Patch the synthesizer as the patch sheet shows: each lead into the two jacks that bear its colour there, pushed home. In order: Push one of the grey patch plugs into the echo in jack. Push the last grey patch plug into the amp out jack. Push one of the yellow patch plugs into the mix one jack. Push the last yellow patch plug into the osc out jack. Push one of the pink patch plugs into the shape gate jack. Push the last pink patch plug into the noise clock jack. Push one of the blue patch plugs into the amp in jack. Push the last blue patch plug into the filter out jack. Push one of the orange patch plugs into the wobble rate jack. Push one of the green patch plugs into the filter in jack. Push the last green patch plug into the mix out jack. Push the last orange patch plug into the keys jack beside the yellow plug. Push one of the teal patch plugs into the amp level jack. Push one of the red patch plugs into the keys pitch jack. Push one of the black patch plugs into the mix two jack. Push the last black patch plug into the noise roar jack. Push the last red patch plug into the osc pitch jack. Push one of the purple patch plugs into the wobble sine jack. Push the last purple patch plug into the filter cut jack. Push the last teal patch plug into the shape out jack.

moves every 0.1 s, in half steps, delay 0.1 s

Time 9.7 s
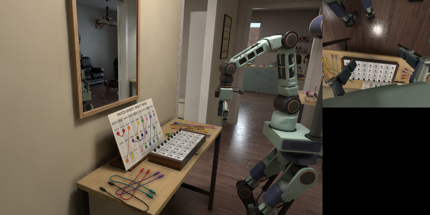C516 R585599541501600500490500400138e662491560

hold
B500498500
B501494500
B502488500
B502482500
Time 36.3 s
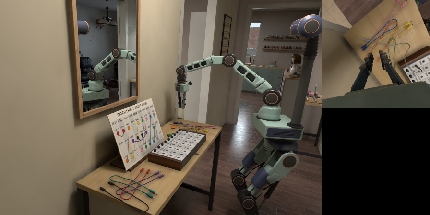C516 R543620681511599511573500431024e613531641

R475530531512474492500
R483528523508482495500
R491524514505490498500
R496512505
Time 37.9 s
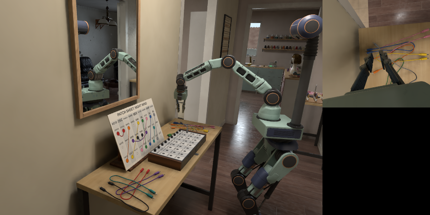C516 R545630684507592539598501479024e614524632

R521516495514466497500
R521516495513466499500
R520516499515466501500
R520520499515464501500
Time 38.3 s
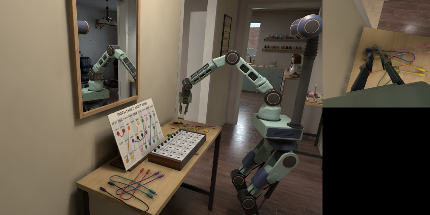C516 R550633684497587549600501505024e618518627

R518522498515466501500
R515524501512468502500
R510528502510474502500
R506526502508482501500
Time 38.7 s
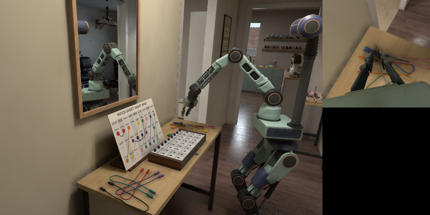C516 R553638684482581555595501530024e618516620

R503520499504490501500
R502512501
hold
hold
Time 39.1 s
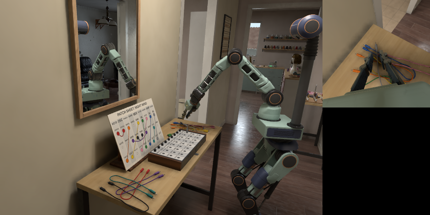C516 R554642684477580556593501537024e616517617

hold
R497508507506502500494
R494516517512504502500
R489526524519506505500
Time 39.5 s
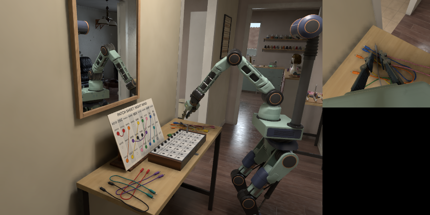C516 R553644686478577560594500535018e613520613

R487530529525510507500
R483534532527510508500
R483532532527508508500
R487526527521506506500
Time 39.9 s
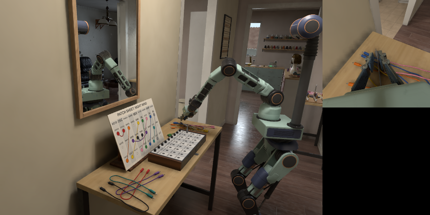C516 R550651693478564574596499529018e602538600

R491518518515506506500
R496510511509504504500
hold
hold
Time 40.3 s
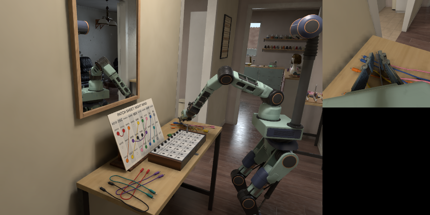C516 R549653695479557579597499526018e599545597

hold
R502504501499490502500e499510480
R506508502499482502500
R506516500500486500500
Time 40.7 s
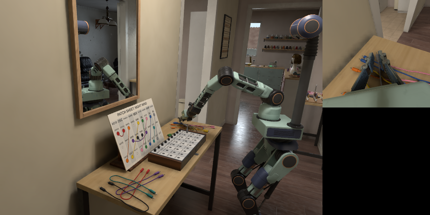C516 R549654696473557577595500532018e599547593

R502522501e494518498
R501522503e494520500
R498516499
R499510497
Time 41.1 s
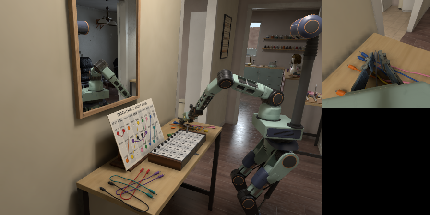C516 R550657696472557577594500534018e598551593

hold
hold
hold
R500506500499500497482
R500504500
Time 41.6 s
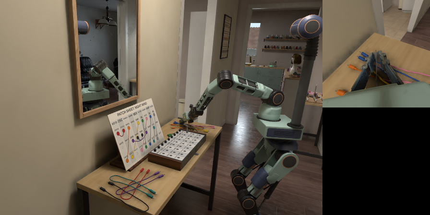C516 R549657696471557577594501534015e598551593

hold
R504504500
hold
hold
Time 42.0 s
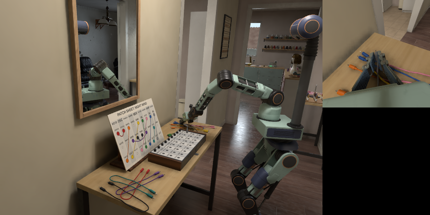C516 R549657696471557577594500534011e598551592

hold
hold
R505488498498500499500
R508472495496502499500
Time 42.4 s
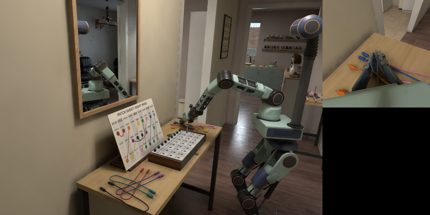C516 R550656696472557577594500534011e598550592

R520448488491506496500
R532436478484510496500
R549438467476516495500
R563444460471520493500
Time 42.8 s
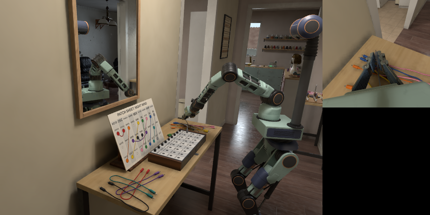C516 R556644691478566572596502527011e606532595

R564444452467520492500
R558442445467520492500
R553442439464520493500
R548444435464520493500
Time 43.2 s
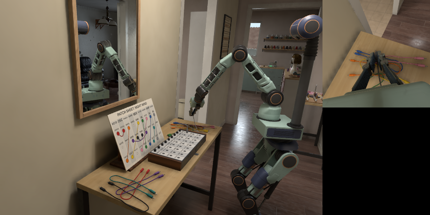C516 R569632679491582556599501513011e626508614

R544444431465520495500
R538448429465520497500
R531450424464522499500
R524454421466522500500
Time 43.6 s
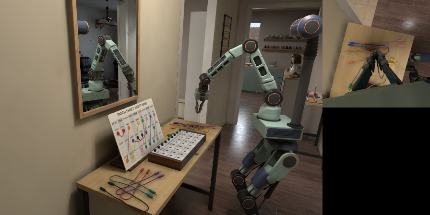C516 R577620664499594534600502498011e642499619

R517456417466520500500
R513460415465520502500
R508464411464520503500
R501470408466520506500
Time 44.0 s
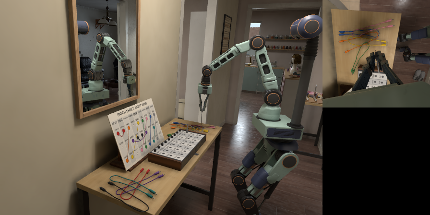C516 R580612646501599511598501483011e651495619

R495476408466520506500
R490486408466520506500
R484496408467520509500
R477506408468522511500
